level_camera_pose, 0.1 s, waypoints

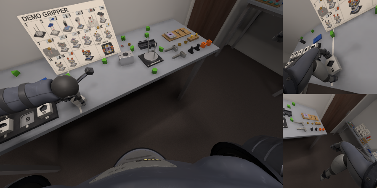R 410 199 287, 0 100 0, 36 0 93, 96, tips 15 -12 123, 21 106 124, 4 106 125, -13 107 122, -28 104 102. L -316 480 284, 0 100 0, 83 0 -56, 72, tips 15 -3 125, 24 -90 126, 7 -90 125, -10 -40 66, -22 -39 60. Base. Camera 507, 0 84 55, 100 0 0
R603550322500600500536500593096t500500500i500500500m500500500r500500500l500500500 L421620321500600500583500444072t500500500i500500500m500500500r500500500l500500500 B500500500

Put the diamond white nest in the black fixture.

R602550322500600500536500593096 L421621321500600500583500444072i500499500m500499500
